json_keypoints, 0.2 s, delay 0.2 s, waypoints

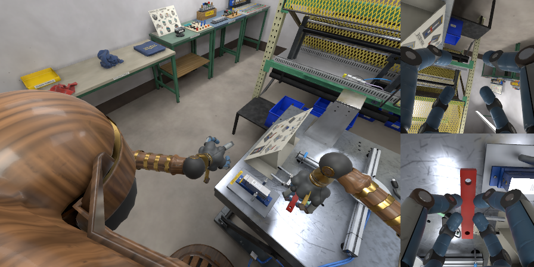R 557 -144 180, 0 0 -100, 78 62 0, 29, tips 0 -24 178, 25 1 178, 2 24 178, -23 -2 178. L 562 238 229, 82 0 -58, -49 52 -70, 72, tips 0 46 179, 46 0 179, 0 -45 178, -45 0 179. Base. Camera 100 45 922, 53 38 -76, 57 -82 0
{"right": {"points": [557.1, -144.1, 300.2, 537.8, -159.5, 180.2, 575.9, -129.3, 180.1], "thumb": [0.0, -24.0, 178.2], "index": [25.3, 1.5, 177.6], "middle": [2.1, 24.3, 177.9], "ring": [-23.0, -1.6, 177.6]}, "left": {"points": [463.7, 237.4, 297.8, 539.0, 261.7, 196.6, 584.4, 213.8, 260.5], "thumb": [0.0, 46.0, 179.0], "index": [45.6, 0.0, 178.8], "middle": [-0.2, -45.4, 178.3], "ring": [-45.4, -0.3, 178.7]}, "base": [0.0, 0.0, 0.000]}

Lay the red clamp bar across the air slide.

{"right": {"points": [559.1, -8.0, 281.6, 546.0, -18.6, 161.6, 572.0, 3.0, 161.6], "thumb": [1.0, -15.0, 173.1], "index": [14.4, -7.6, 172.4], "middle": [-7.6, 12.2, 171.9], "ring": [-12.8, 6.7, 172.5]}, "left": {"points": [463.9, 239.6, 298.0, 538.9, 263.1, 196.2, 584.3, 214.8, 260.4], "thumb": [0.0, 47.1, 178.9], "index": [45.7, 0.5, 178.9], "middle": [-1.0, -46.5, 178.2], "ring": [-46.2, -1.1, 177.9]}}
